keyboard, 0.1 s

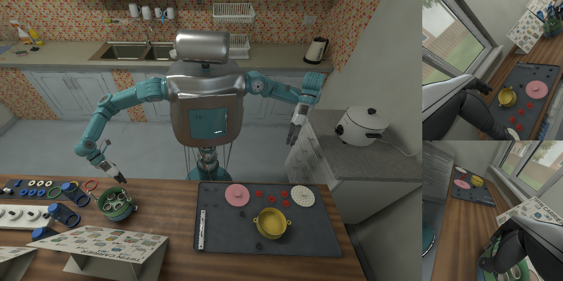R -452 829 497, 12 99 10, 72 -1 -69, 26, tips 16 18 124, 15 75 125, 6 44 74. L 345 589 575, 0 100 0, 37 0 93, 96, tips 15 12 123, 21 -106 124, 4 -106 125. Base. Camera 991, 0 74 67, 100 0 0

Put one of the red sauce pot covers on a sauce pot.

R> d20 f4 w4
